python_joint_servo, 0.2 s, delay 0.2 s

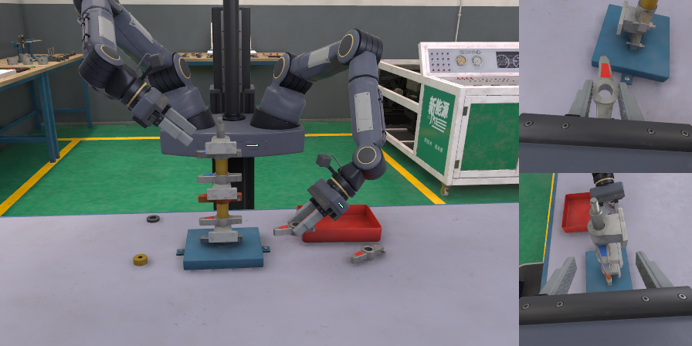R joints 14 46 17 73 19 65 80, 578 -98 295, 0 76 -64, 100 -1 0, 82. L joints 16 67 0 68 40 53 56, 604 142 81, 13 -76 -64, -98 -18 0, 33. Torso joints 498. Base. Camera 1557 -2 548, -94 6 -33, 6 100 0
right.servo_j([0.242, 0.796, 0.302, 1.266, 0.339, 1.135, 1.402])
right.gripper.move(0.082)
left.servo_j([0.280, 1.173, -0.003, 1.180, 0.692, 0.926, 0.977])
left.gripper.move(0.033)
torso.move(0.498)
base.move(0.000, 0.000, 0.000)

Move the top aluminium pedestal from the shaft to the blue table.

right.servo_j([0.141, 0.868, 0.305, 1.261, 0.339, 1.046, 1.434])
left.servo_j([0.328, 1.308, 0.007, 1.092, 0.707, 0.884, 0.916])
left.gripper.move(0.000)
